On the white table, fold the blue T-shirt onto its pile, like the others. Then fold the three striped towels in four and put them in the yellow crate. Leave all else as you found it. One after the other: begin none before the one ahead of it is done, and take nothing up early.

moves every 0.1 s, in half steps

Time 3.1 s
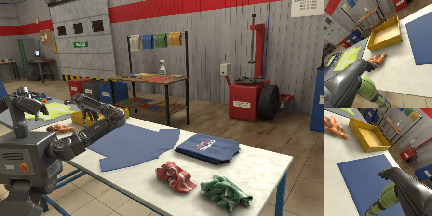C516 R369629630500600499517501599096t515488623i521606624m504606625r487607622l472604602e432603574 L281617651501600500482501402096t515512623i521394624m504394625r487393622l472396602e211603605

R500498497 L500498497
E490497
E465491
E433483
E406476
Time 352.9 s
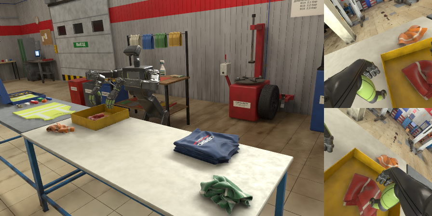C516 R342632779511599505433511426050t515514624i521580625m504580625r487580621l473582609e314580858 L377631747484597521549490586050t515486624i521421625m504420625r487421622l472419609e479593754

R508494503 B512469444
B510476455
B506485472
B502494489
hold
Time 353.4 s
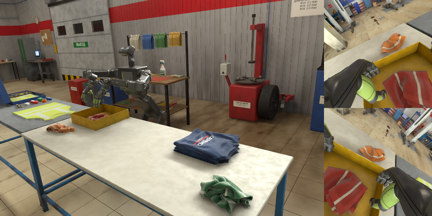C516 R323631793512599503425511434050t515514624i521580625m504580625r487580621l473582609e302579877 L353631757487597522559490580050t515486624i521421625m504420625r487421622l472419609e451593751

hold
hold
hold
hold
hold
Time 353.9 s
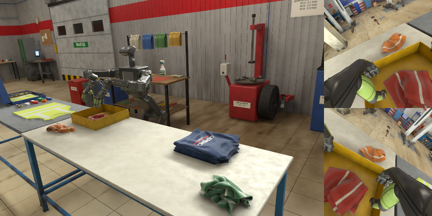C516 R324631792511599503425511434050t515514624i521580625m504580625r487580621l473582609e302580877 L354631756486597522559490580050t515486624i521421625m504420625r487421622l472419609e451593751

hold
hold
R498522493501500498500 L495520496501500498500
R493546486503500497500 L486542491505500497500
R490556484504500495500 L483552489505500497500
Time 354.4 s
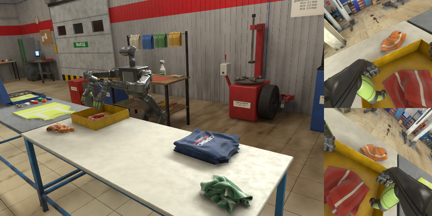C516 R323638790513599505426513434050t515514624i521580625m504580625r487580621l473582609e302582876 L352637755488596525559487580050t515486624i521421625m504420625r487421622l472419609e450595752

R490556484504500495500 L485552487505500497500
R492554485504498495500 L485550490505500497500
R493552486503498497500 L488548493
R495550493501500498500e506522487 L493548496501500498500
R498548499e504516493 L497546500
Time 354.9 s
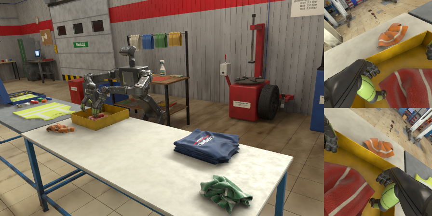C516 R321653787516598508427518434050t515514624i521580625m504580625r487580621l473582609e303590872 L349651753491595528559482579050t515486624i521421625m504420625r487421622l472418609e446602754

R502546501 L502546501e499518504
R502546501 L503546503
R502546501 L502546501
R500546503 L502544501
R499526502 L502526501
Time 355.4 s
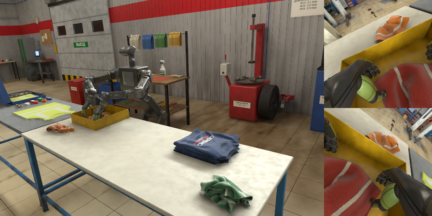C516 R321666787516598508427518434050t515514624i521580625m504580625r487580621l473582609e304596871 L349664753491596528558482579050t515486624i521421625m504420625r487421622l472419609e446608755

hold
hold
hold
hold
hold
R502506501 L500506503
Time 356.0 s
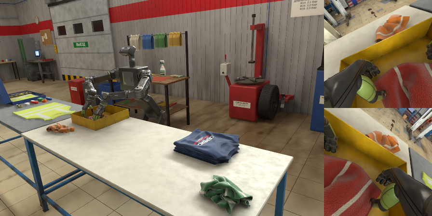C516 R321666787516598508427517434050t515514624i521580625m504580625r487580621l473582609e304597871 L349664752490596528558483579050t515486624i521421625m504420625r487421622l472418609e446608755

R502514501 L500514503
R502518501 L502518501
R502516501 L502516501
R502516501 L502516501
R502516501 L502514501
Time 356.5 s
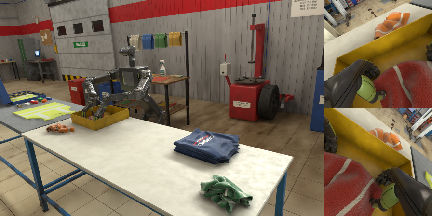C516 R321671787516598508427517434050t515514624i521580625m504580625r487580621l473582609e305599871 L349669752490596528558483579050t515486624i521421625m504421625r487422621l472419609e445611756

L503512503
Lr500497500
hold
Lm500500501r500497501
R500502503 Lr500496501
Lt500499500
R502506501m499500501 Lm500499501r500495501
R502508501t499501501
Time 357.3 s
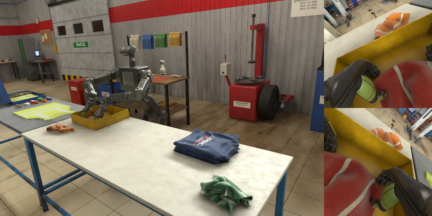C516 R321672786516598507427517434051t515513624i521579625m504578625r487580621l473582609e305600871 L349669752490596527558484580051t515486624i521421625m504421625r488422621l472419609e445611756

Lt500498500r499494501
Lm499499501
Rm500502501 Lr499494502
hold
Rm501502501 Lm500499501
Lm500499501r499494501
Rt500501499m501503501 Lt499499501
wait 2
Rt500502500m500503502 Lr499494501
Rm500504502
Lt500500499
R502508504
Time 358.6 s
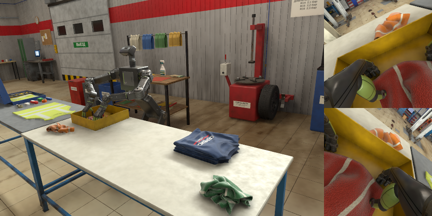C516 R321672786516599507427516434050t515514624i521580625m504579625r487580621l473582609e305600870 L349669752490596526558484580050t515485625i521421625m504420626r487420622l472419609e445611756

Lr500494500
hold
Rm500504501 Lm500499500
Lm500500499r499496501
hold
Lr499497501
hold
Lr499498501
hold
Lr499499501
Rm499503501
hold
Lr499499501
hold
Lr499499501
hold
hold
Lr499499501
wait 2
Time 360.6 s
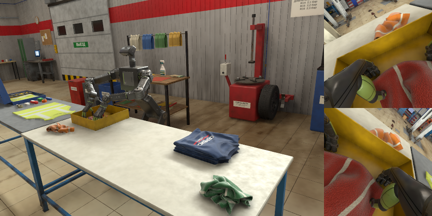C516 R321672786516599507427516434050t515514624i521580625m504579625r487580621l473582609e305600871 L348669752490596526559484579050t515486624i521421625m504420625r487420621l472419609e445611756

Rm500503501
Rm501503502
L505510504
L505508504
R502506504 L505506504
Lt500500501
Rm500504501 Lr500498501
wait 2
Rm499503501 Lt500501499
Rt500506500i500496500m499497500r500495500l500496500 Lt500495499i500504500m500504500r500504500l500505500
R503508505t500505500i500495500m500495500l500495500 L505506504i500505500r500505500l500506500
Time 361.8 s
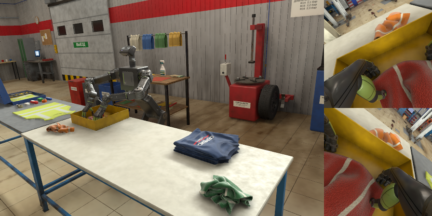C516 R321671786516599507427516434049t515515624i521579625m504579626r487579622l473581609e305600871 L349669752490596527558484580048t515485624i521421625m504421625r487421622l472420609e445611756

R505508507t500505500m500495500r500495500l500495500 L506506508i500505500m500504500r500505500l500506500
R506506508t500504500i500496500m500495500r500495500l500495500 L508506509t500496500i500504500m500504500r500505500l500506500
R508504509t500504500i500496500m500495500r500495500l500495500 L506504508t500496500i500504500m500504500r500505500l500506500
R508504509t500504500i500496500m500495500r500495500l500495500 L506504508t500497500i500504500m500504500r500505500l500505500
R506504508t500503500i500496500m500495500r500495500l500495500 L506504508t499496500i500504500m500504500r500505500l500505500
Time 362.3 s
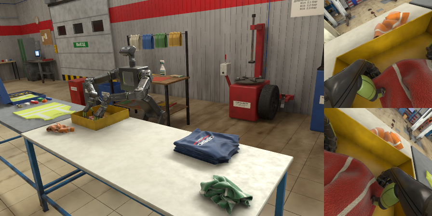C516 R322672787516598507427517434034t515522624i521572625m504571625r487570622l473572609e305600871 L350669754490596527558483579035t516478624i521429625m504428625r488430621l472430609e446611756

R506504508t500503500i500496500m500495500r500495500l500495500 L508502509i500504500m500504500r500505500l500505500
R506504508t500503500i500496500m500495500r500495500l500495500 L508502509t499497500i500504500m500504500r500504500l500505500
R506504508t500503500i500496500m500495500r500495500l500495500 L506502508t500496500i500504500m500504500r500505500l500505500
R506506508t500503500i500495500m500495500r500495500l500495500 L505502507i500504500m500504500r500504500l500505500
R508506509i500495500m500495500r500495500l500495500 L506502508t500497500i500505500m500504500r500505500l500505500
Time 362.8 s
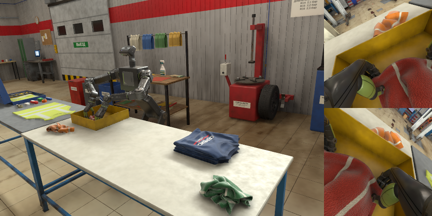C516 R323672788516598507427517434023t516527624i521566625m504563626r487562622l472564609e305600872 L351669755490596528558483579023t515473624i521434625m504434625r488437621l472438609e447611756

R508504509t499497501i500495500m500495500r500495500l500495500 L506502508t500496500i500505500m500504500r500505500l500505500
R506506508i500494500m500494500r500495500l500495500 L508502506i500505500m500504500r500505500l500505500
R506506508i500494500m500494500r500495500l500495500 L508502506t499497500i500505500m500504500r500505500l500505500e501496498
R508506509i500493499m500493499r500495500l500495500 L506502508t499496500i500506500m500505500r500505500l501505500
R508506509t500499500i500493499m500493499r500495500l500494500 L506502508t499495500i500507499m500505500r500505500l501505500
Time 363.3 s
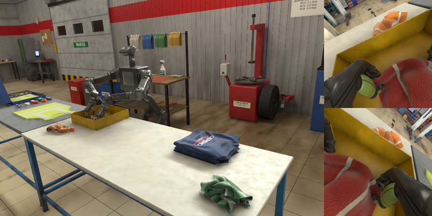C516 R325672790516598507427517434018t515525624i521560626m504556626r487554622l472556609e305600872 L352669756490596528558483579016t516470625i521440626m504439626r488445622l472446609e448611756

R507506511i500493499m500493499r500495500l500494500 L506504508t499494500i500508499m500506500r500505500l500505500
R507506511i500494500m500493499r500495500l500495500 L506504508t499498499i500507499m500506499r500505500
Ri500493499m500493499r500496500 Lt499498499i500508499m500507499r500505500l500502500
Ri500492499 L505504504i499508499m500507499
Ri500492498 Li499508498m500507499
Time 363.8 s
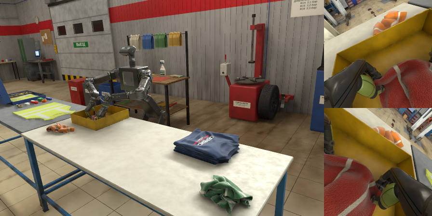C516 R325672790516598507427517434015t515522624i521553626m503549626r487548622l472549609e304601873 L352669757490596528558483579012t516473625i522447626m504445626r488452622l472451609e448611756

Rt500510499i499495498m501496498 Lm500507499
Rt501525494i498489495m501493496 Lt499493499i500503499m501503499
Rt503538487i498482491m502489494 Lt501479495i499510497m501505497
Rt504542483i498479490m502489493 Lt503465488i498517493m501509495
R500506503t505539484m503490494 Lt504457480i497522489m501512493
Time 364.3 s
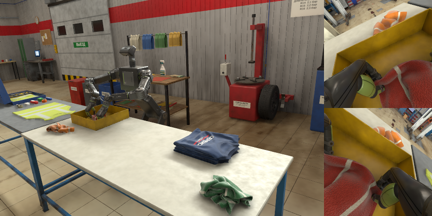C516 R326672791517598507427517434007t514527624i520550625m502547625r487547622l472549609e305601873 L352669757490596528558483579008t516471625i522449626m504447626r488453622l472451609e448611756

Ri498479490 Lt504458481m501512494
Rt505539484i497479490 Li496522489m501512494
Lt504459481i496522489
Rt505540483i497478489 Lm501513494
Lt504459481i497523489
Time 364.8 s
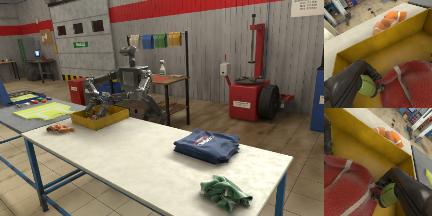C516 R326671791517598507427517434006t515527624i522550625m502547626r487547622l472549609e305601873 L352669758490596528558483579006t516470625i522449626m502448626r488452622l472451609e448611756

Rt505540483
Lt504458480i497523488m504512494
hold
hold
hold
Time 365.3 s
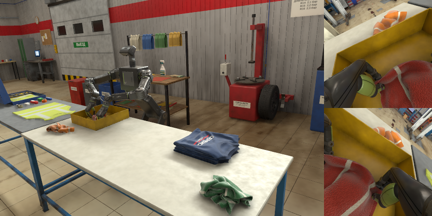C516 R326671790517598507427517434006t514528624i521550626m502548626r487547622l472549609e305601873 L353669757490596528558483579006t517470625i521449626m508449626r488453622l472451609e448611756

R499504504 L503500503t503458480
R501488506500492503500 L507488504496504499500
R502472507497486503500e491480514 L513474506494508498500
R504462508496482505500e490474515 L515464507493510496500
R505456509496482505500e490476518 L515460507491510498500
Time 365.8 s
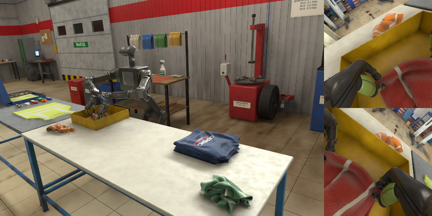C516 R326666792513599507434514426005t515529624i521550626m502548626r487547622l472549609e303597875 L355664758494597524563485577005t518469625i521449626m508449626r488453622l472451609e450608755

R507456511497486503500e492478516 L515460510493510499500
R508458509496488502500e493480515 L517460511494508501500
R509462510495490503500e494480513 L517462511493506502500
R511460512495490503500e493482518 L515460513492508501500
R510460513497492503500 L514460512492508501500
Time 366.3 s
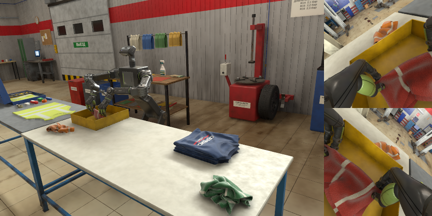C516 R328655794510599504442509419005t516529624i521550626m502548626r487547622l472549609e301591880 L359653761495598517568491572005t518469625i521448626m508449626r488453622l472451609e454603753

R508460512497492503500 L515462513493508499500
R509462510495490503500 L515462513494508501500
R510462513495490503500 L515460510494506501500
R510460513495492503500 L515460513493504502500
R511460515495496503500 L514460514493504502500
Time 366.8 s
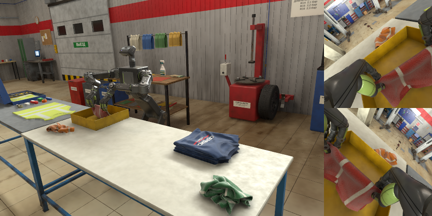C516 R330644797506600500448503415005t516529624i521550626m502548626r487547622l472549609e300587885 L363643764494599511572496569005t518469625i521448626m508449626r488453622l472451609e457599752

R513460513495496503500 L514460514495504503500e511476496
R511460515495496503500 L513458513495504503500
R511458515495496503500 L514458514495504503500
R511458515495496503500 L514458514493504505500
R511458515495494503500e500480513 L515458513492504504500
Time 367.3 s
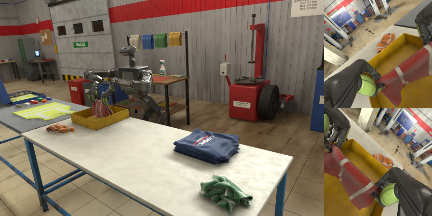C516 R332634800503600495451497413005t516530624i521551626m502548626r487547622l472549609e299583888 L366632767491599505575503566005t519468625i521448626m508449626r488453622l472451609e460593751

R511462515495494503500e500480513 L514462512493504502500
R508476509e498486512 L508476509
hold
hold
hold
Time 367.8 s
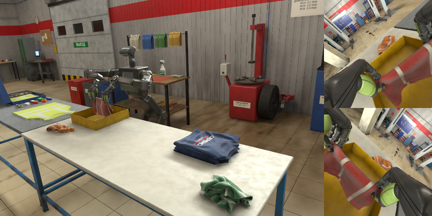C516 R333630802502600493453495412005t516530624i521551626m502548626r487547622l472549609e299580890 L367628768491599503576505565005t519468625i521448626m508449626r488453622l472451609e461591751

hold
hold
hold
hold
hold
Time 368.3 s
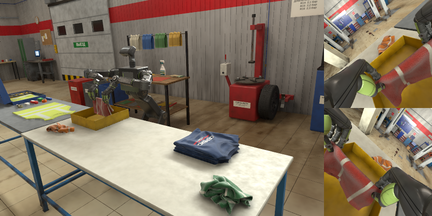C516 R334630802502600493453495412005t516530624i521551626m502548626r487547622l472549609e299580890 L367628768491599503576505565005t519468625i521448626m508449626r488453622l472451609e461591751

hold
hold
hold
hold
hold
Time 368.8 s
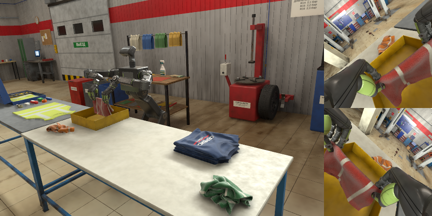C516 R334630802502600493453495412005t516530624i521551626m502548626r487547622l472549609e299580890 L367628768491599503576505565005t519468625i521448626m508449626r488453622l472451609e461591751

hold
hold
hold
hold
hold
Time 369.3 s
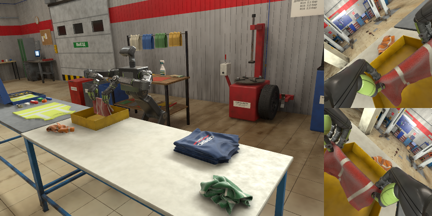C516 R334630802502600493453495412005t516530624i521551626m502548626r487547622l472549609e299580890 L367628768491599503576505565005t519468625i521448626m508449626r488453622l472451609e461591751

hold
hold
hold
hold
hold
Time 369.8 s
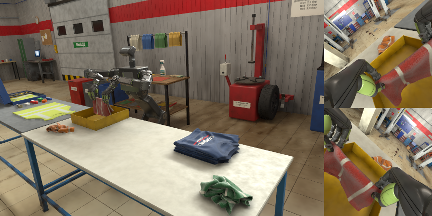C516 R334630802502600493453495412005t516530624i521551626m502548626r487547622l472549609e299580890 L367628768491599503576505565005t519468625i521448626m508449626r488453622l472451609e461591751

hold
hold
hold
hold
hold
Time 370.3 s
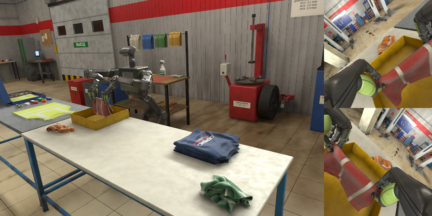C516 R334630802502600493453495412005t516530624i521551626m502548626r487547622l472549609e299580890 L367628768491599503576505565005t519468625i521448626m508449626r488453622l472451609e461591751

hold
hold
hold
hold
hold
hold
